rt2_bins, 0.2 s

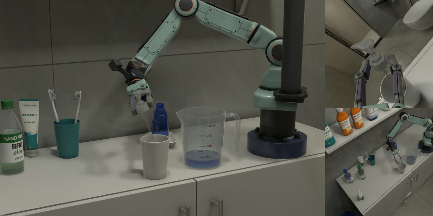R 298 318 183, -42 86 -27, 85 28 -45, 32. Camera -149 1534 477, 30 -93 -23, -95 -31 -1

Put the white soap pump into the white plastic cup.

0 120 124 110 141 109 142 180
